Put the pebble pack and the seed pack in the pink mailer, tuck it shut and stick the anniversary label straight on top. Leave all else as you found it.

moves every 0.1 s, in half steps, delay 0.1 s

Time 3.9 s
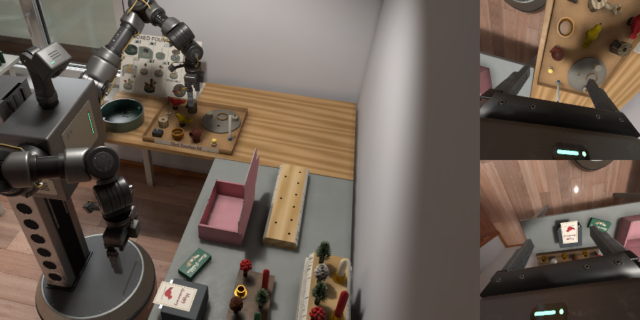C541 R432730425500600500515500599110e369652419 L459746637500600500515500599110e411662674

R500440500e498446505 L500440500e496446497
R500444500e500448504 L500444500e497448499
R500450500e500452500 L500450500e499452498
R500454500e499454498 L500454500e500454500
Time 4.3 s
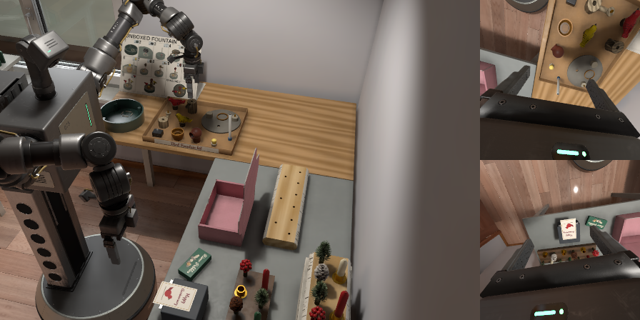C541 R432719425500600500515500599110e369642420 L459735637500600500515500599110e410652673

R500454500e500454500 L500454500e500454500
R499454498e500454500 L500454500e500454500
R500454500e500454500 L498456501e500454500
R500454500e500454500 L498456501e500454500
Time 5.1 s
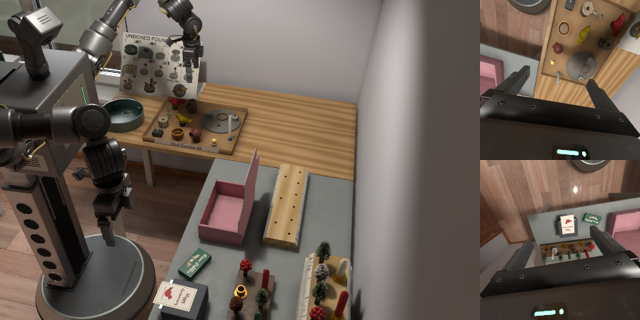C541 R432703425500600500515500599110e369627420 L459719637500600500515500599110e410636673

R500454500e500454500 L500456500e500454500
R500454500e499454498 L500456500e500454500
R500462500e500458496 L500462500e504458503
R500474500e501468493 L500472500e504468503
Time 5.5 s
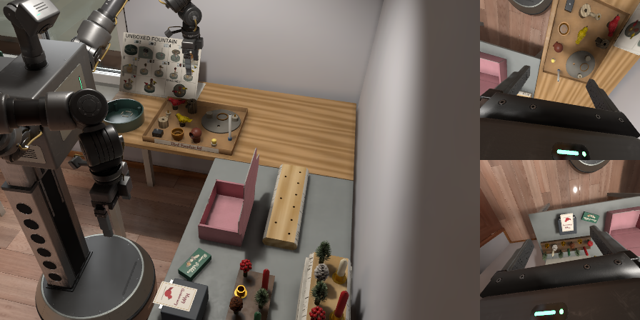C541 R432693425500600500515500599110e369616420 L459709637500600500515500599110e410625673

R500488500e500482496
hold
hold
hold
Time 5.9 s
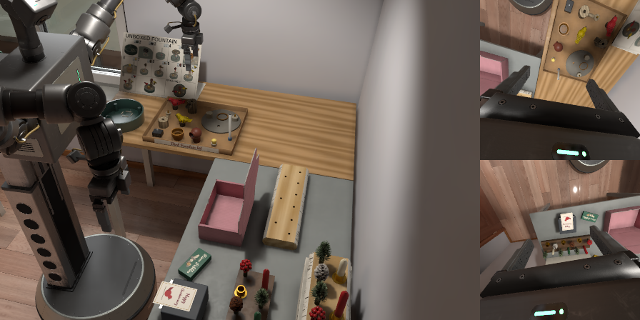C541 R432691425500600500515500599110e369614419 L459707637500600500515500599110e411623674

hold
hold
R496498497
R495500489501502497500
R490502478504504494500
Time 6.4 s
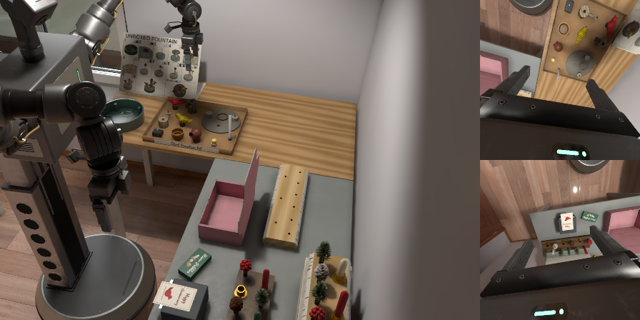C541 R432690424500600500515500599110e369614419 L459706637500600500515500599110e411623674

R484506468505506491500e460514473
R479510457507506488500e448520465
R474518450510508484500e435530458
R470526448513510480500e425544450
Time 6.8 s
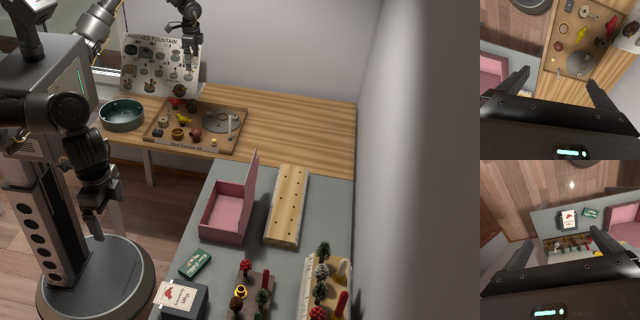C541 R428693417508600505520494598110e359618412 L459706637500600500515500599110e411623674

R469536450515510480500e418558446
R472548456517508476500e417574443
R479560466519508475500e418592442
R489570481523506473500e426606444
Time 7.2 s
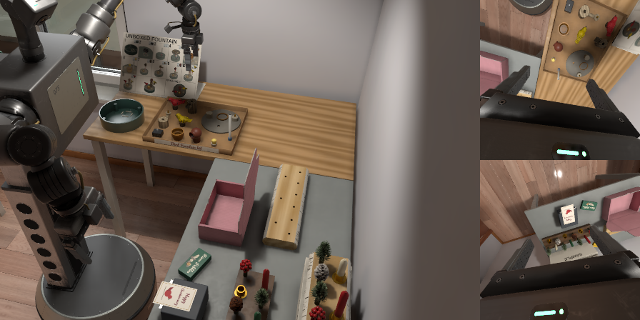C541 R423701408524596515523480595110e343632401 L459706637500600500515500599110e411623674

R503580501526502472500e439624447
R516586519526500472500e455636453
R531592532524498471500e472646460
R541594538516496474500e495644471
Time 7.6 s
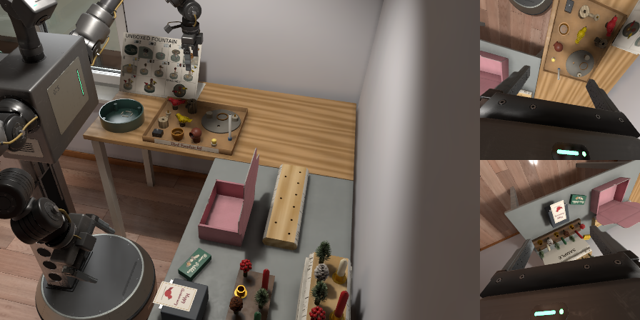C541 R425717410541586530518460590110e333657392 L459706637500600500515500599110e411623674

R550596543509492478500e518644478
R558592552503488483500e540636487
R567584565499482485500e561624497
R573574578496480487500e576608505
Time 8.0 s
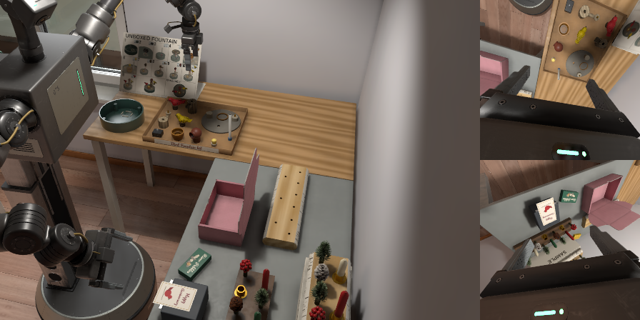C541 R435735420549579538506454589110e340684389 L459706637500600500515500599110e411623674

R577562590491476486500e590588512
R579548599489474486500e598578519
R576534601486472485500e600558523
R570522599484472485500e600542527
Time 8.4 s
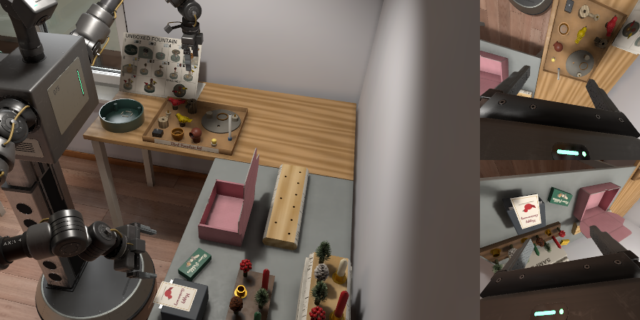C541 R451746438549577541486461591110e358699392 L459706637500600500515500599110e411623674

R562512592482472486500e594526528
R554504585483476488500e587516529
R546500573484478490500e575508526
R536496560487482491500e563506525
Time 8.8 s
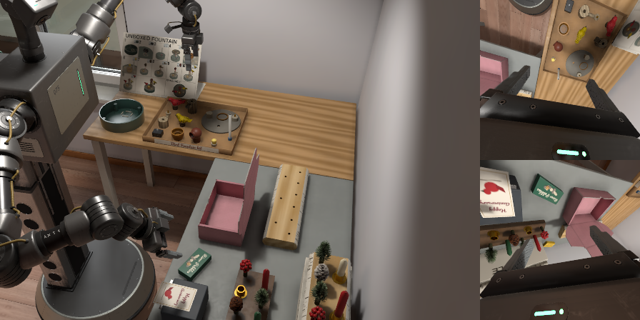C541 R462747455549577541468473591110e375703398 L459706637500600500515500599110e411623674

R526496545489486492500e547500519
R517496532493490495500e530498512
R510498515496494495500
R503498505
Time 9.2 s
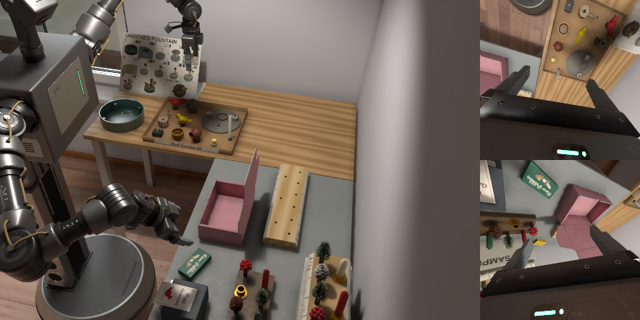C541 R466747461549578540460479589110e381703400 L459706637500600500515500599110e411623674

hold
hold
R500500500
R500502500498500501467
R504522503493492503500
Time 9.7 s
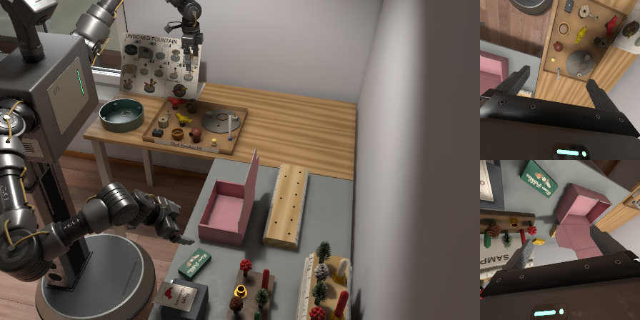C541 R466747461549577540460480589110e382703401 L459706637500600500515500599110e411623674

R506550508487482506500
R511584514477466511500
R516608519467454514500
R520620519461448516500
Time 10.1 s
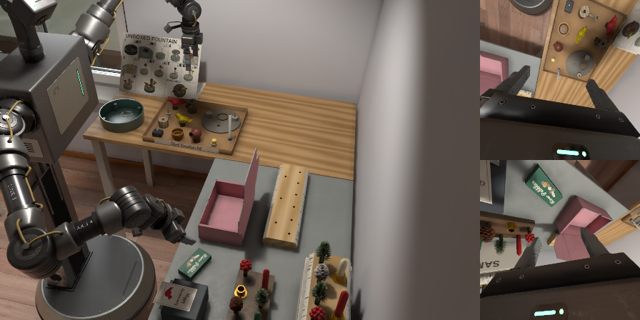C541 R467758463539584538447487584077e387705404 L459706637500600500515500599110e411623674

R518622518461446516500e594502570
R512604512465452515500e580494564
R506578504471464509500
R500546500483478506500
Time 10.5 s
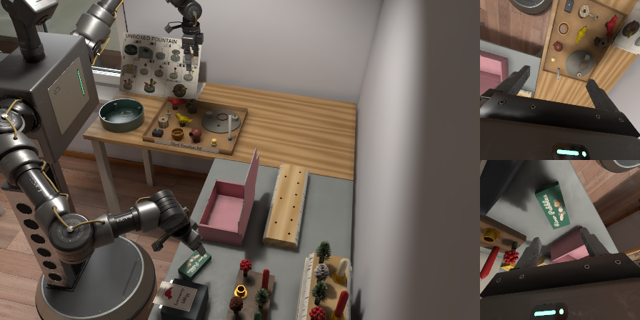C541 R471781466518595525421499561077e407707419 L459707637500600500515500599110e411623674

R499520498
R499504498498498501500
hold
hold
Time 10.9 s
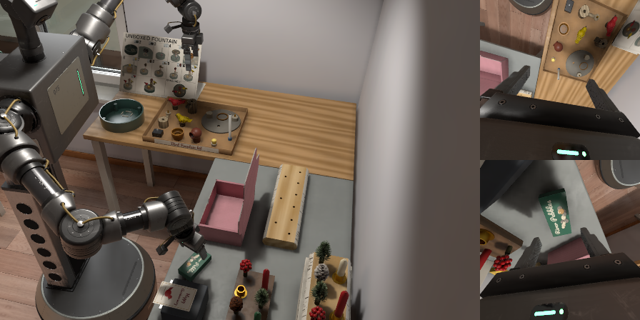C541 R470784466515596522419499558077e408708421 L459706637500600500515500599110e411623674

hold
R501516502
R500536500
R498552501
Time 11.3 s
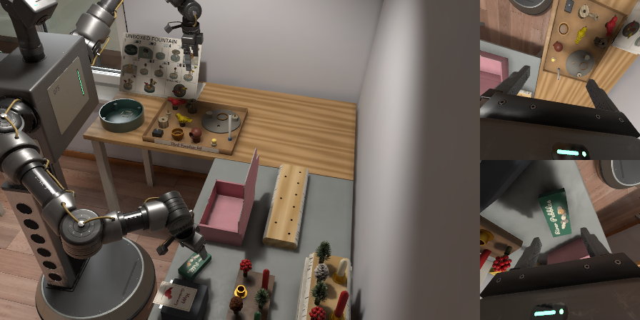C541 R470787466515596522419499558077e408710422 L459706637500600500515500599110e411623674

R499556498
R499558498
R499556498500502500484
R500548500
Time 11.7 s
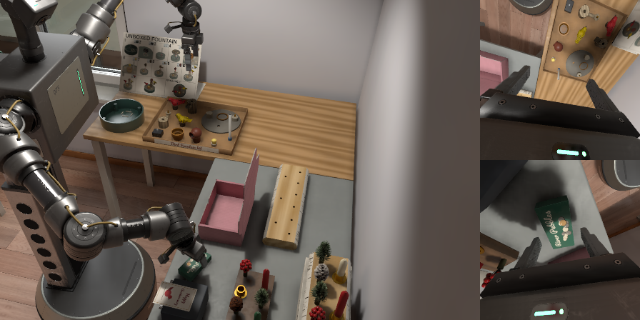C541 R470798466515596522419499558076e408715424 L459706637500600500515500599110e411623674

R500536500499500498500
R500522500
hold
hold
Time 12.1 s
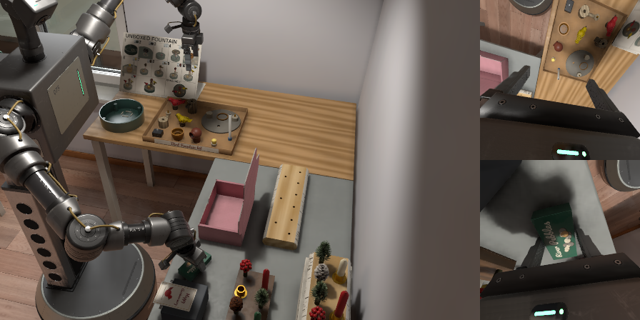C541 R470803466516596522419500558061e407717426 L459706637500600500515500599110e411623674

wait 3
R500500500500500500497
hold
hold
R500498500500500500497
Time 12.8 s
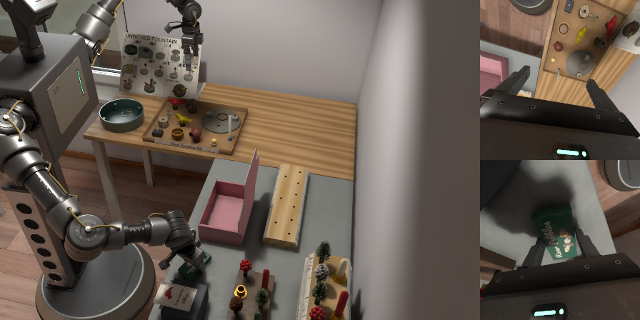C541 R470803466516596522419500558058e407718426 L459706637500600500515500599110e411623674

hold
R500498500500500500497
hold
hold
R500484500
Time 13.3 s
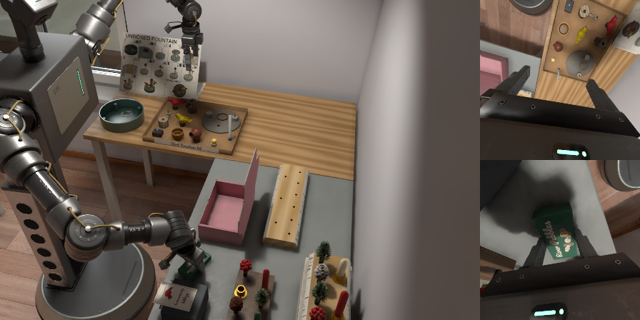C541 R470803466516596522419500558054e407717426 L459706637500600500515500599110e411623674

R501454502500498500500
R509418509500494500500
R519392520500490500500
R530388543500488500500e545434516
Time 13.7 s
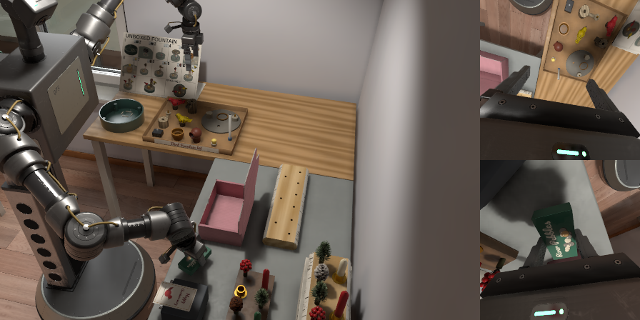C541 R472790468515596523417500556054e410711424 L459706637500600500515500599110e411623674

R545404569500488500500e561428539
R555430596501488502500e572444570
R558458612501490502500e575466595
R557482622500490500500e567482607
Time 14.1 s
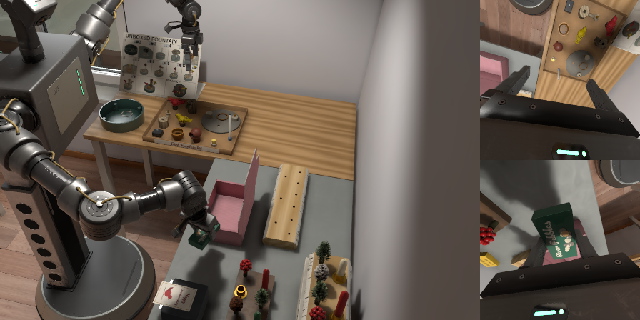C541 R480776481513596524413499550054e419702431 L459706637500600500515500599110e411623674

R556496624500492500500
R553506623500492500500
R549516625500490500500
R542522611499490498500
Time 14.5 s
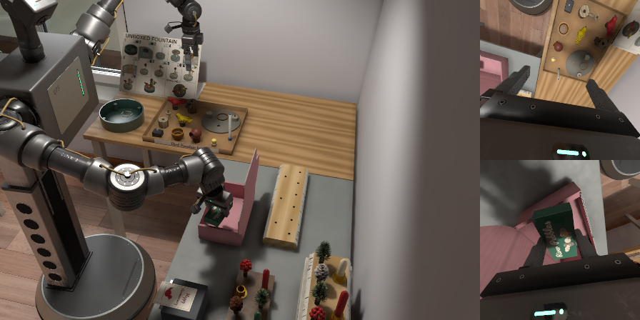C541 R492776508511596525410499544054e433699461 L459706637500600500515500599110e411623674

R533524586499490498500
R522520554
R510510524
hold
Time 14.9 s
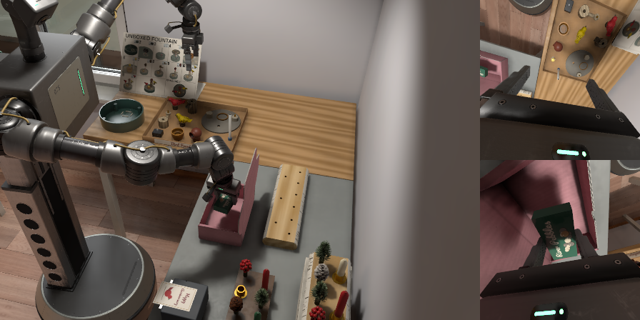C541 R497780520510596525408499540054e436699479 L459707637500600500515500599110e411623674

hold
hold
R498518501
R499538503
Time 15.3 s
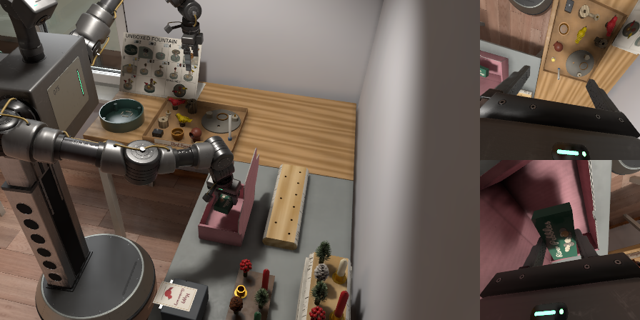C541 R497781520510596525408500540054e436699478 L459706637500600500515500599110e411623674

R499558503
R500566500
R498572501
R497570499e487534566
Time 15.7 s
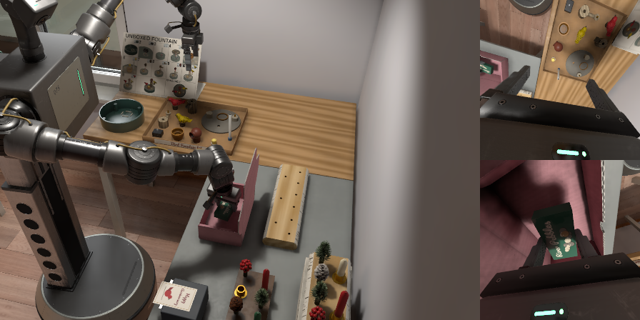C541 R496794520510596525408499540054e434706486 L459706637500600500515500599110e411623674

R498556501e487528564
R500536500
R503516501
R502506499500500500514
